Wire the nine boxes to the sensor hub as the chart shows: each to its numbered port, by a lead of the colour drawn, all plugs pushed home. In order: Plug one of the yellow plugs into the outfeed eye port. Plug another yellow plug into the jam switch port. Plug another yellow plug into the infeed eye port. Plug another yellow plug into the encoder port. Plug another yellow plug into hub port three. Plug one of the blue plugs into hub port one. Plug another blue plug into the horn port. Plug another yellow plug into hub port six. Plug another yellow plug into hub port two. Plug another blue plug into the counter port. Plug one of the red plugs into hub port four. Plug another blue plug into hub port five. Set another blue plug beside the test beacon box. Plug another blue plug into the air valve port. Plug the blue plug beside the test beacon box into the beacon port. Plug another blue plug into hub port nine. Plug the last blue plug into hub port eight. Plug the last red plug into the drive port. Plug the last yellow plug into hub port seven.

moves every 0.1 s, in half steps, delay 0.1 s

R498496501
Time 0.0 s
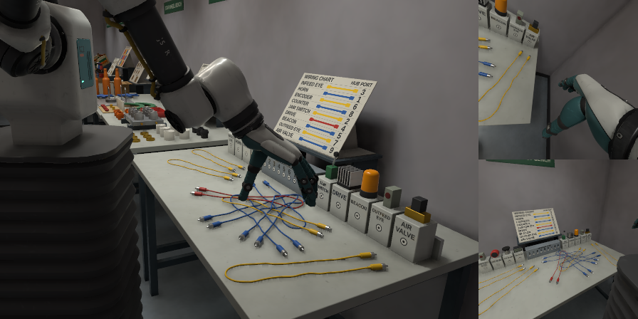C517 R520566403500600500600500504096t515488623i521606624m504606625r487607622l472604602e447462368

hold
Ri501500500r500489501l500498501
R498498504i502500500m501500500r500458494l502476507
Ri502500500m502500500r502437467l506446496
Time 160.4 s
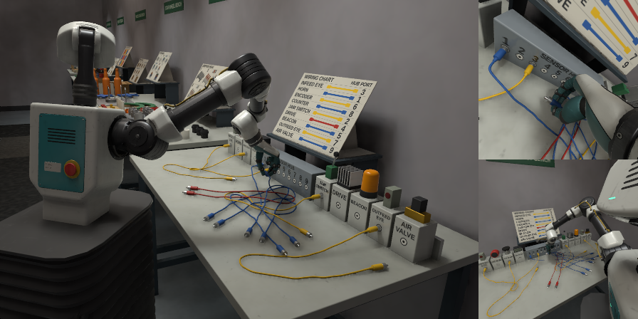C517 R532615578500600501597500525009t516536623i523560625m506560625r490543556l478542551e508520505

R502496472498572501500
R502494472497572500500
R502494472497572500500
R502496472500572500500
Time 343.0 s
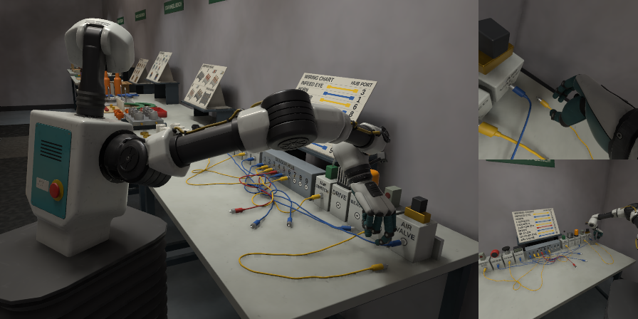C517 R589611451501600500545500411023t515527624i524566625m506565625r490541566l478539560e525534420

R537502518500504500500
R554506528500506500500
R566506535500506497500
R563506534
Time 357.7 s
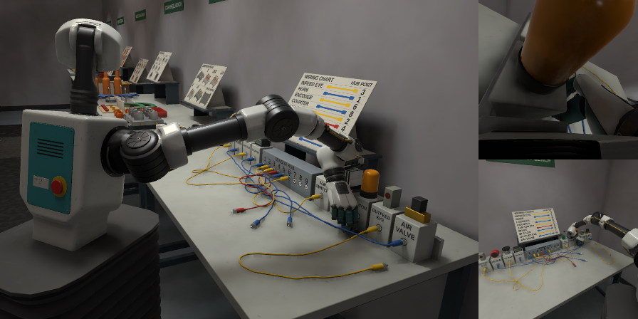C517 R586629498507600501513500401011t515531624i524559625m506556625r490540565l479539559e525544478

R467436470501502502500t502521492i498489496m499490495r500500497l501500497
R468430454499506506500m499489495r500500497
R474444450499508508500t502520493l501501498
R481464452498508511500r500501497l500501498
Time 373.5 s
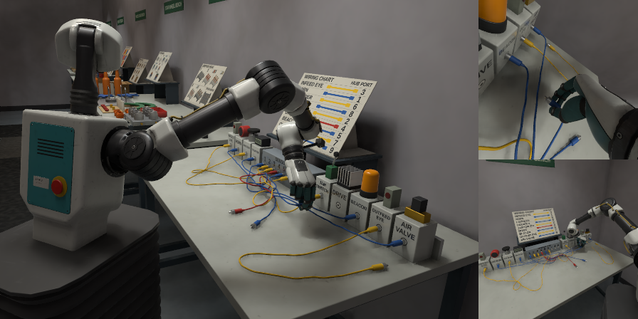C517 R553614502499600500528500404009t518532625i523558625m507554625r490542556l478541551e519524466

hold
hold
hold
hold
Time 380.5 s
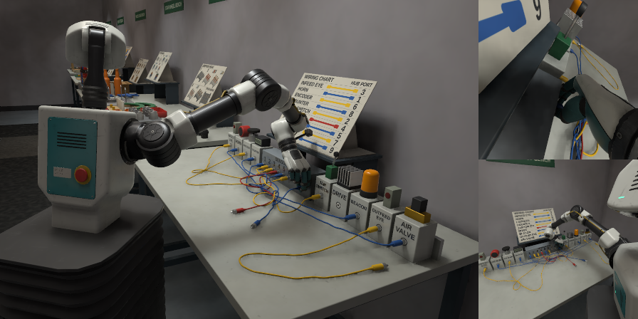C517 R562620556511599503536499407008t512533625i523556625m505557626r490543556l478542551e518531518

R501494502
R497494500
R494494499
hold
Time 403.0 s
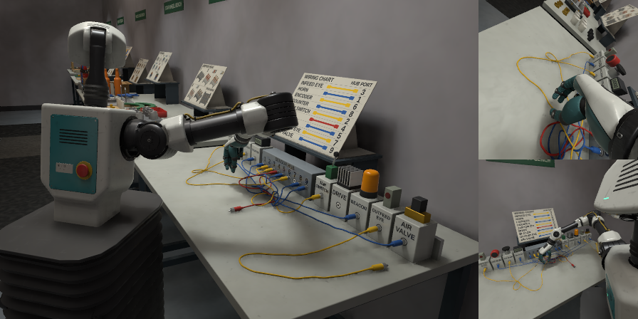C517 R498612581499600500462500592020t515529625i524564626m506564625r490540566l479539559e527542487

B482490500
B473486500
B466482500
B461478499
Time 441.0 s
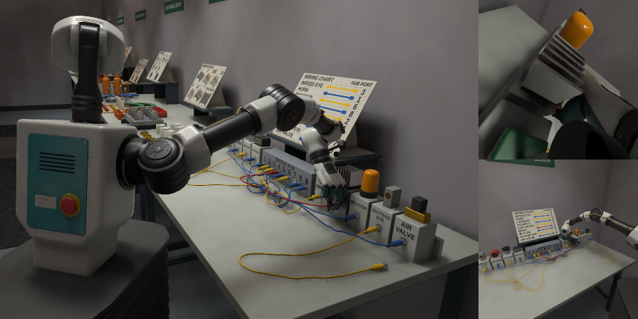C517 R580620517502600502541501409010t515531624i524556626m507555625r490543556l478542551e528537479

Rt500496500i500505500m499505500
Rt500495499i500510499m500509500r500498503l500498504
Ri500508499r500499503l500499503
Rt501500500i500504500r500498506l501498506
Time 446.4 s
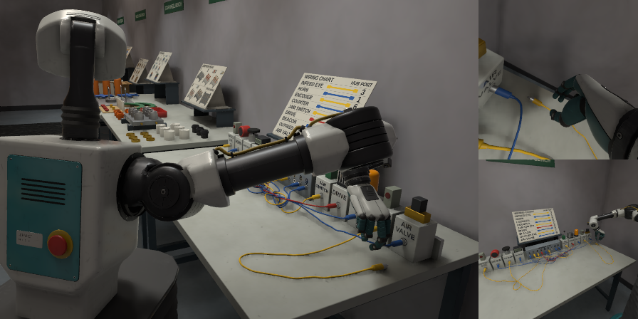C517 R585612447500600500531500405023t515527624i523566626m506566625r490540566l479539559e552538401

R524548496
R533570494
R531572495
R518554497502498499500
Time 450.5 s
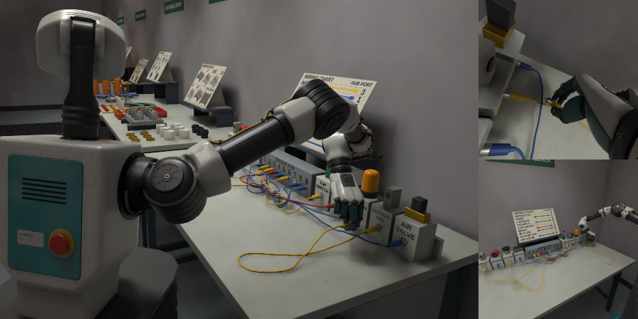C517 R579614474500600501513501401009t515534624i523558626m506558625r490542556l478542551e542531437

B535510537
B540511542
B543512545
B544513546
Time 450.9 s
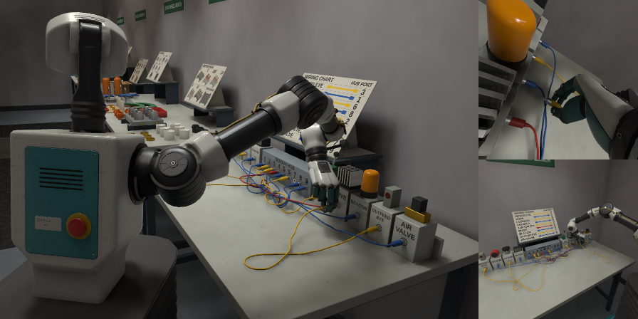C517 R568614506500600500524500403009t515534624i523558626m506558625r490542556l478542551e536531465

B544513546
B542512544
B538511541
B533509535
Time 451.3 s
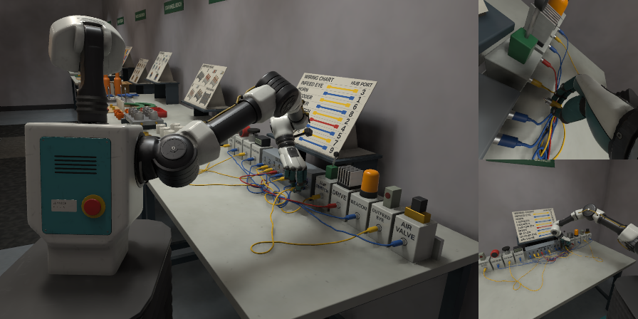C517 R551615544500600500537500407009t514534624i523558626m506558625r490542556l478542551e524531498

B525507527
B517505517
B509502509
hold
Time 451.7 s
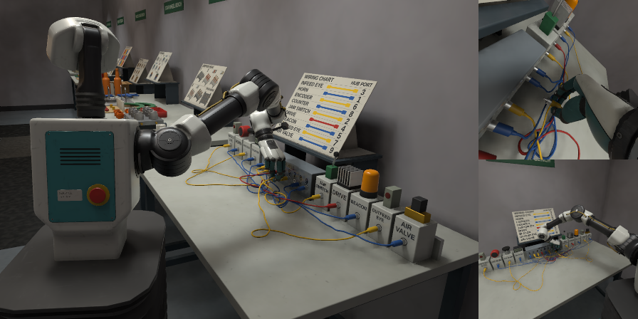C517 R538615565500600500544500410009t514534624i523558626m506558625r490542556l478542551e515531517

hold
hold
hold
R517496507500502497500
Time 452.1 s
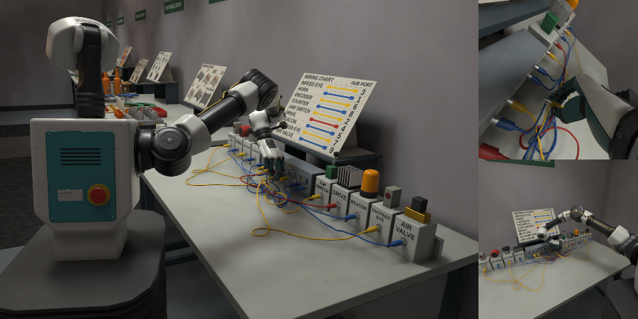C517 R537614566500600500545500411009t514534624i523558626m506558625r490542556l478542551e515531519

R540500511502502496500
R555518513502504496500
R552534512502504496500
R532526507502502496500
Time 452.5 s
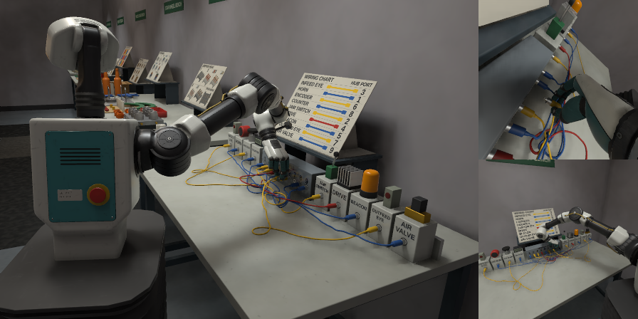C517 R544616568502600501543500410009t514534624i523558626m506558625r490542556l478542551e515535521

R510508503
hold
hold
hold
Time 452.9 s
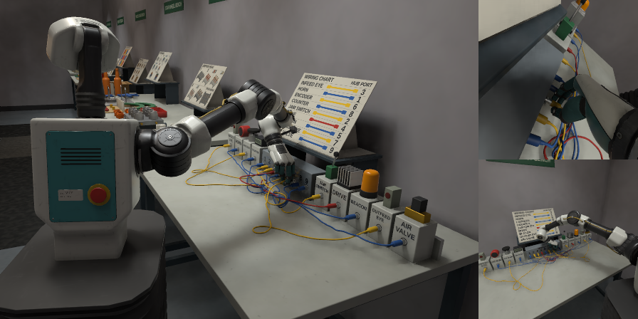C517 R548620570503600502543500410009t514534624i523558626m506558625r490542556l478542551e514539523

hold
R508496501498504504500
R516496506496508508500
R516496506496506508500
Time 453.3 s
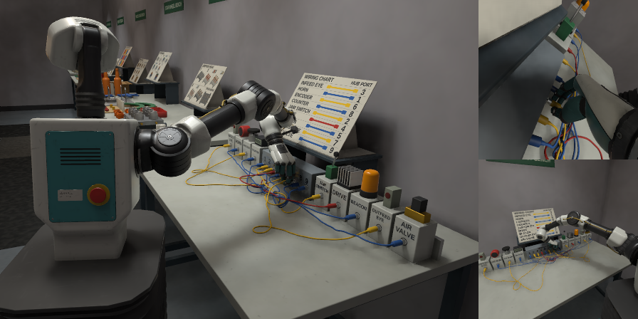C517 R549620570502600501542500409009t514534624i523558626m506558625r490542556l478542551e514539523

R511496505
R507494503
R506496501
R504496499
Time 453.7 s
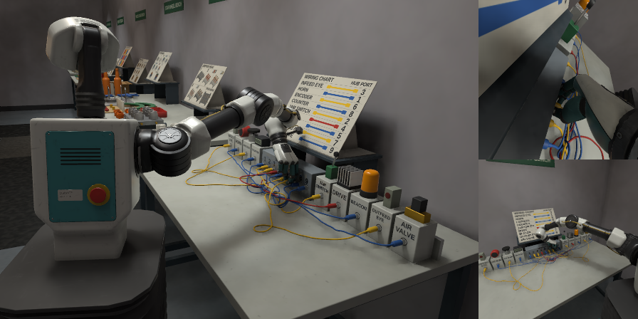C517 R552620572499600499540500408009t513534624i523557625m506559626r490542556l478542551e513544526

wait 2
R502496499
hold
Rt505522492r500501500
R502496499t506526490i498487495m500487494
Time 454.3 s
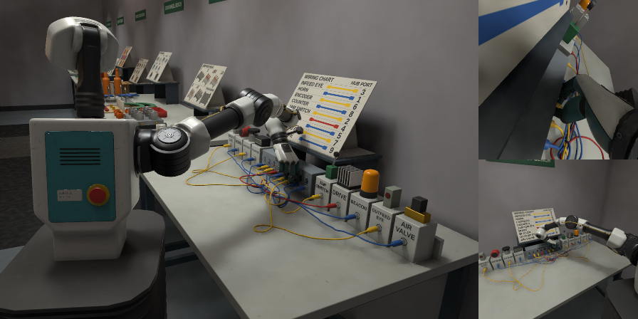C517 R552620572498600499540500408009t513534624i523557625m506559626r490542556l478542551e513545526

R504496499t506527489m500486493
R506496501m499486493
R510496503t506527489
R511496505
R513496505
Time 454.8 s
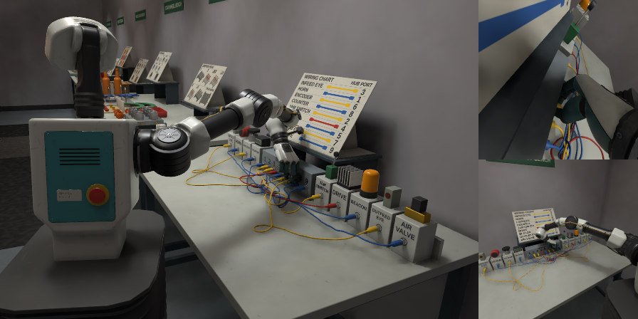C517 R552620572498600499539499408008t513534624i524557625m506559625r490543556l478542551e513546527

R512498504
R510496503
R510496503t509527489
hold
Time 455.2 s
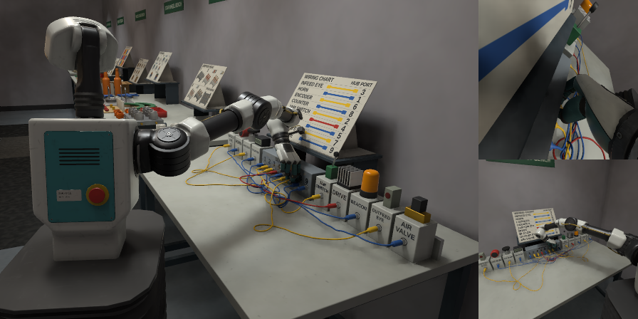C517 R554620573498600498539499408008t512534624i524557625m505559625r490543556l478542551e513548528

hold
hold
R504496499502500496500
R500496497504500495500
R497496495504500492500t511528488
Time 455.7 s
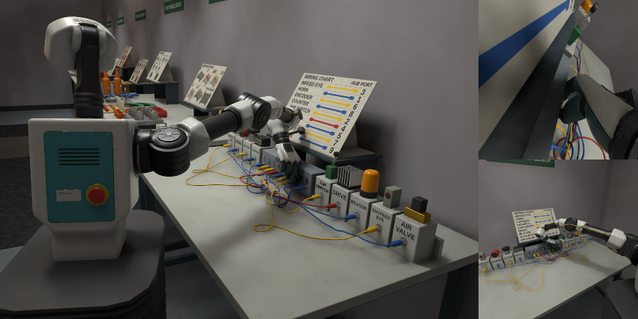C517 R554620573498600498539499408008t512534624i524557625m505558625r490543556l478542551e513548528

R494496495504500492500
R491496494
R494496495502500496500
R497496495502500499500
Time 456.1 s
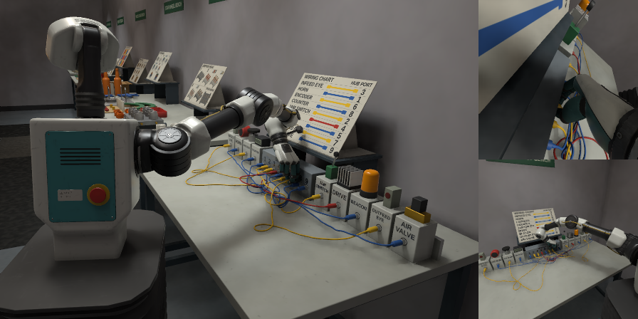C517 R553620573502600501540500408008t514534624i524557626m506558625r490543556l478542551e513544526

R497496495
hold
Rt506521492i498489496m500490495
Rt502507498i499496499m500496499
Rt500499500i500501500m500501500
Rt500497500i500503500m499503500
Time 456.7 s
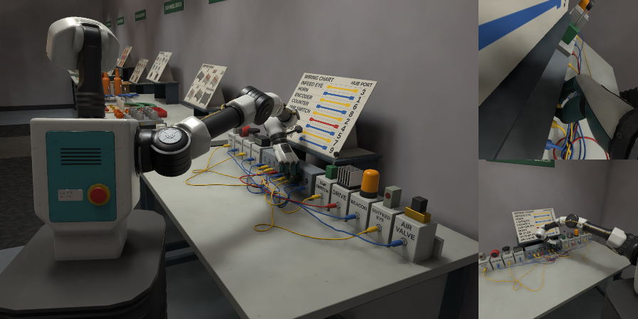C517 R553620573503600501540500408009t514533624i525557626m506558625r490543556l478542551e513543526

Rt500496500i500505500m499505500
Ri499506500m500507500r500498504l500499504
Rt501499500r500499503l500499503
Ri500502500m501506501r500498506l501498506
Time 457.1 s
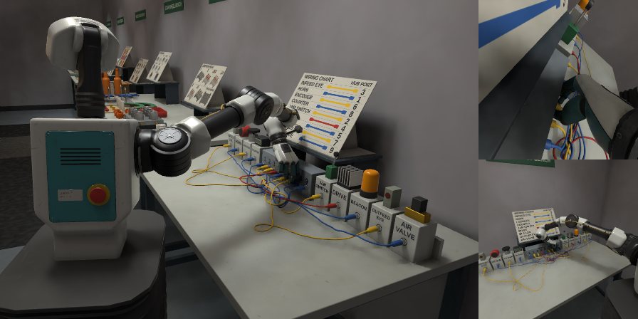C517 R553620573503600501540500408016t514529625i524561626m505560625r490543556l478542551e513544526

Rm501506501r500500504l501500503
Rm501506501r500500504l500500503
R499494496r500500502l500500502
R499480496r500500502
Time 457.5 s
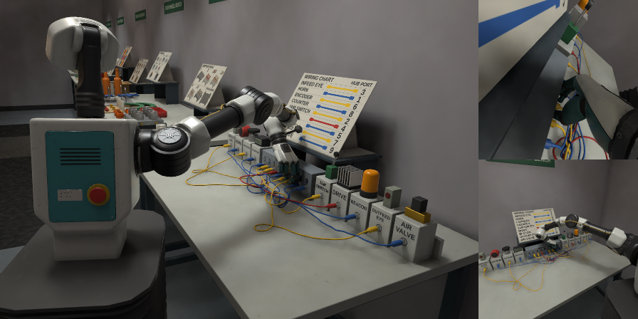C517 R553620573503600501539500408020t515529625i524564626m506564624r490541563l478540557e513544526

R494464495m500504502r500500502
R463456482500498500500m500499501l501500501
R430456466500494503500m500496500r500499501
R407468455498492504500r500499501
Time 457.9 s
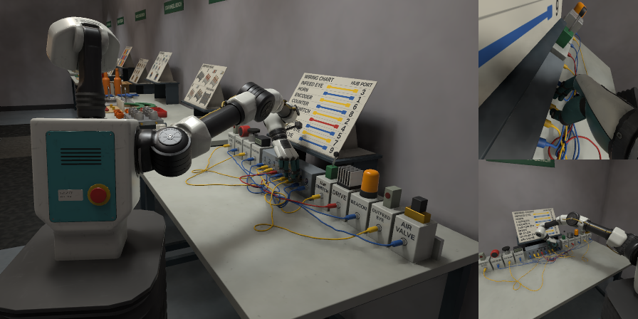C517 R552616572503600501540500408022t515529625i524564626m507569626r490541565l478540558e514539523

R406484453498494504500l500499501
R433496467498496504500
R470498485
hold
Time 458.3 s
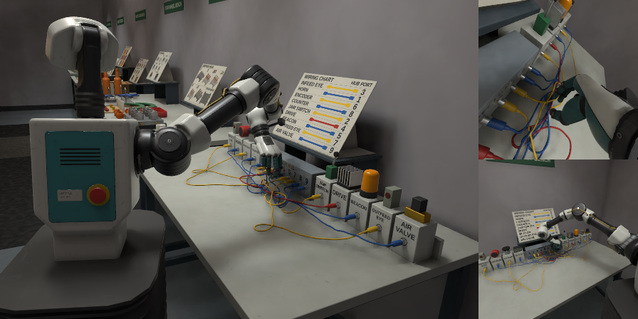C517 R534611563501600501544500410020t515529625i524564626m507565626r490540566l479539560e516528515

hold
hold
hold
R490486492t500491500i500509500m500509500
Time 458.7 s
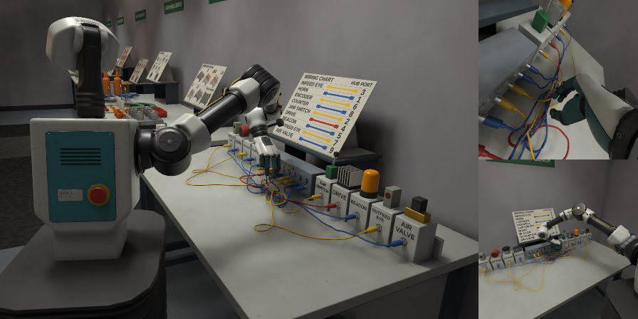C517 R533611563500600500544500410020t515529625i524564626m507565626r490540566l479539560e516528515

R478476489t500479500i500521500m500521500
R458458478t500477500i500523500m500523500
R441442471
R433432467
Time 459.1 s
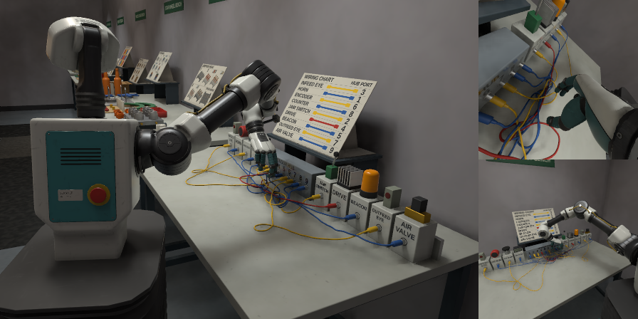C517 R528606560500600500544500410063t515508625i524586626m507586626r490540566l479539560e516525513

R435434467
R451450476
R467468484
R484484491
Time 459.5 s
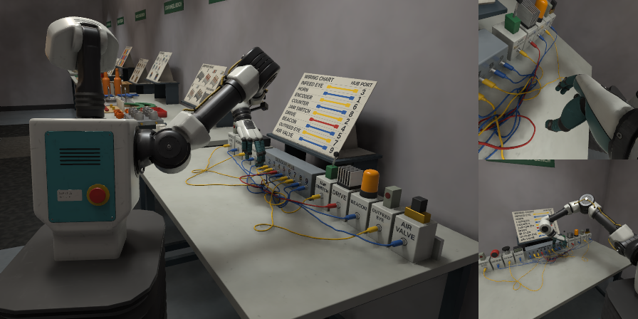C517 R516595554500600500544500410070t515504625i524589626m507589626r490540566l479539560e514516506

hold
hold
hold
hold
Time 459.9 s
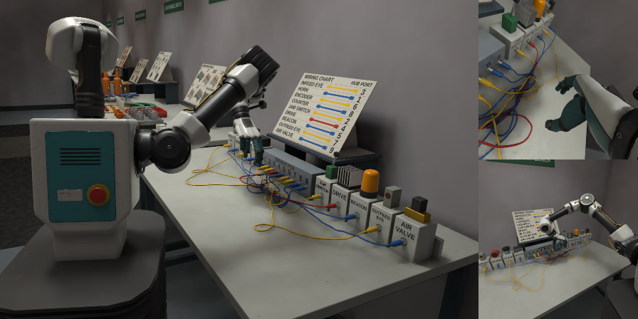C517 R515594554500600500544500410070t515504625i524589626m507589626r490540566l479539560e514515506

hold
hold
hold
hold
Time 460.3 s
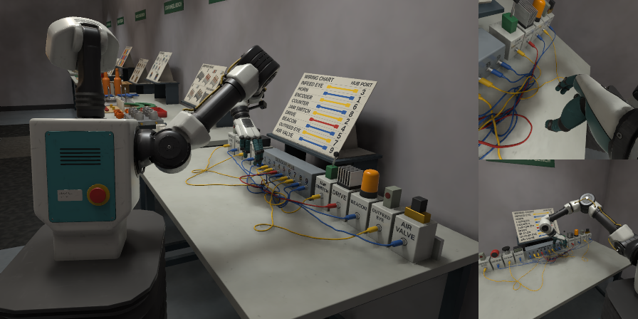C517 R515594554500600500544500410070t515504625i524589626m507589626r490540566l479539560e514515506

hold
hold
hold
hold
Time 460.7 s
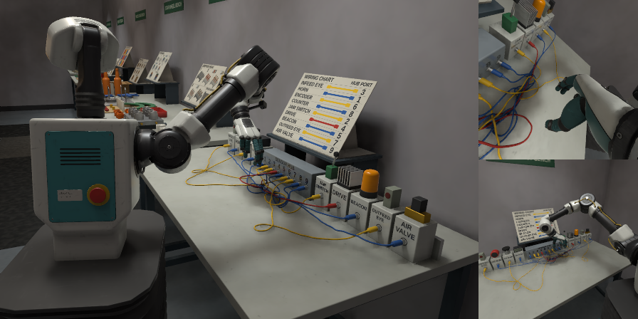C517 R515594554500600500544500410070t515504625i524589626m507589626r490540566l479539560e514515506

done
